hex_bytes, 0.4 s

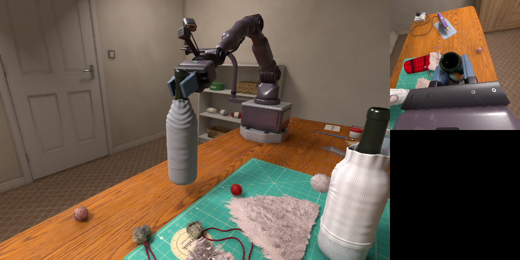R -38 61 518, -52 41 -74, -82 0 58, 29. Camera 372, 0 31 95, 100 -1 0

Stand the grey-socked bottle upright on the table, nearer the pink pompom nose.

82BA70AFB7567F0842FFF
